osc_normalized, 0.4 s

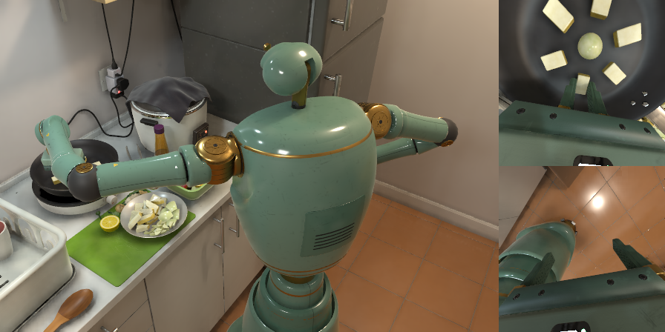R 182 -321 711, 0 0 -100, 0 -100 0, 110. L 423 599 948, 12 -5 -99, -34 -94 1, 21. Base. Camera -798 551 1869, 71 -33 -61, -41 -91 1

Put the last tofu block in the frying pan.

[0.000, 0.000, 0.000, 0.000, 0.000, 0.000, -1.00, 0.001, 0.000, -0.019, -0.004, -0.011, -0.001, 0.48, 0.000, 0.000, 0.000]
